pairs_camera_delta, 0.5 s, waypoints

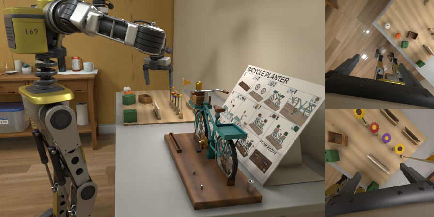R -17 -113 1165, 7 90 43, 89 14 -44, 110. L -341 -425 1406, -1 95 30, 65 24 -72, 110. Base. Camera 404, 1 -95 -30

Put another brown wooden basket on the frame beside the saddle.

R: position x=-79 y=-8 z=+174 rotation rx=+4.3 ry=+20.8 rz=+3.8 | L: position x=+0 y=+0 z=+0 | base forward=+0 left=+0 turn_left=+0.0
